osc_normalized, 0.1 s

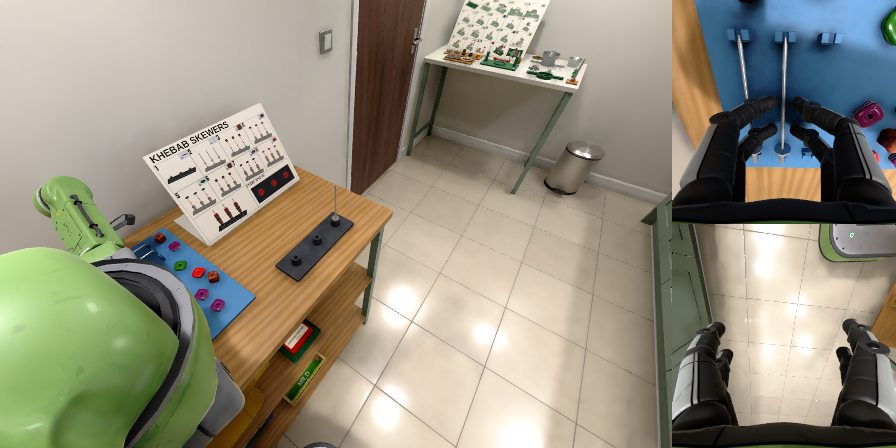R 369 -437 800, 0 0 -100, 0 100 0, 126, tips 18 -74 147, 18 74 147, -18 74 147, -18 -74 147. L 236 778 891, 0 0 -100, -12 -99 0, 15, tips 18 15 146, 18 -15 147, -18 -16 147, -18 15 147. Base. Head 29 46. Camera 103 41 1548, 61 33 -72, 48 -88 0

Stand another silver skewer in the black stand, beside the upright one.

[0.000, 0.000, 0.000, 0.000, 0.000, 0.000, -1.00, 0.000, 0.000, 0.000, 0.000, 0.000, 0.000, 0.000, 0.000, 0.000, 0.000, 0.000, 0.000, 0.000, 0.000, 0.000, 0.000, 0.000, 0.000, 0.77, 0.000, 0.000, 0.000, 0.000, 0.000, 0.000, 0.000, 0.000, 0.000, 0.000, 0.000, 0.000, 0.000, 0.000, 0.000, 0.000, 0.000]
